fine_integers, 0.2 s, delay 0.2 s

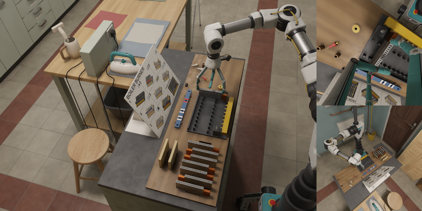R 503 -405 101, -3 0 -100, 13 99 0, 121, tips 0 53 154, 64 36 201, -65 36 201. Base. Camera 486 730 1202, 19 -64 -74, -98 -20 -7
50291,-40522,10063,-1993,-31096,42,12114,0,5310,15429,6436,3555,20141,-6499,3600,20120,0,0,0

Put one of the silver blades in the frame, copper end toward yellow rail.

50359,-40512,9164,-1989,-31096,26,10628,0,5304,15449,5836,3391,20212,-5966,3439,20169,1,-16,1
